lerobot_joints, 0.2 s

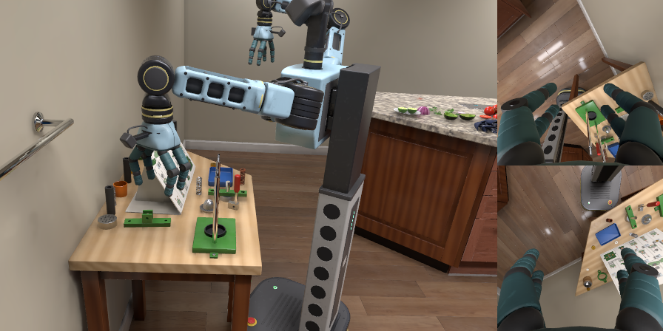R joints -7 134 42 110 -38 98 134, 343 -226 1241, 0 0 -100, 0 100 0, 112, tips 19 -66 131, 19 66 131, -19 66 131, -19 -66 131. L joints 74 131 -66 89 -79 101 -42, 132 669 1099, 0 0 -100, 100 -5 0, 65, tips 19 40 131, 19 -40 131, -19 -40 131, -19 40 131. Torso joints 711. Base. Camera -354 1243 1455, 41 -83 -39, -88 -46 6
{"right_j1.pos": -6.6, "right_j2.pos": 133.5, "right_j3.pos": 42.2, "right_j4.pos": 110.2, "right_j5.pos": -38.1, "right_j6.pos": 97.9, "right_j7.pos": 133.8, "right_grip.pos": 100, "right_thumb_x.pos": 18.6, "right_thumb_y.pos": -65.9, "right_thumb_z.pos": 131.2, "right_index_x.pos": 18.6, "right_index_y.pos": 65.7, "right_index_z.pos": 131.2, "right_middle_x.pos": -18.6, "right_middle_y.pos": 65.7, "right_middle_z.pos": 131.2, "right_ring_x.pos": -18.6, "right_ring_y.pos": -65.7, "right_ring_z.pos": 131.2, "left_j1.pos": 73.6, "left_j2.pos": 131.4, "left_j3.pos": -66.2, "left_j4.pos": 89.2, "left_j5.pos": -79.3, "left_j6.pos": 101.2, "left_j7.pos": -41.8, "left_grip.pos": 58, "left_thumb_x.pos": 18.5, "left_thumb_y.pos": 40.5, "left_thumb_z.pos": 130.5, "left_index_x.pos": 18.6, "left_index_y.pos": -40.4, "left_index_z.pos": 130.6, "left_middle_x.pos": -18.6, "left_middle_y.pos": -39.8, "left_middle_z.pos": 130.7, "left_ring_x.pos": -18.6, "left_ring_y.pos": 40.0, "left_ring_z.pos": 130.7, "t1.pos": 711.0, "forward.pos": 0.0, "left.pos": 0.0, "turn_left.pos": 0.0}

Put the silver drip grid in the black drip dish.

{"right_j1.pos": -6.7, "right_j2.pos": 133.7, "right_j3.pos": 42.3, "right_j4.pos": 110.2, "right_j5.pos": -38.0, "right_j6.pos": 97.8, "right_j7.pos": 133.9, "right_grip.pos": 100, "right_thumb_x.pos": 18.6, "right_thumb_y.pos": -65.8, "right_thumb_z.pos": 131.2, "right_index_x.pos": 18.6, "right_index_y.pos": 65.7, "right_index_z.pos": 131.2, "right_middle_x.pos": -18.6, "right_middle_y.pos": 65.7, "right_middle_z.pos": 131.2, "right_ring_x.pos": -18.6, "right_ring_y.pos": -65.7, "right_ring_z.pos": 131.2, "left_j1.pos": 73.6, "left_j2.pos": 129.8, "left_j3.pos": -68.9, "left_j4.pos": 92.8, "left_j5.pos": -79.1, "left_j6.pos": 97.8, "left_j7.pos": -31.7, "left_grip.pos": 50, "left_thumb_x.pos": 18.5, "left_thumb_y.pos": 35.5, "left_thumb_z.pos": 130.5, "left_index_x.pos": 18.6, "left_index_y.pos": -33.3, "left_index_z.pos": 130.6, "left_middle_x.pos": -18.6, "left_middle_y.pos": -32.8, "left_middle_z.pos": 130.7, "left_ring_x.pos": -18.6, "left_ring_y.pos": 33.0, "left_ring_z.pos": 130.7, "t1.pos": 711.0, "forward.pos": 0.0, "left.pos": 0.1, "turn_left.pos": 0.0}
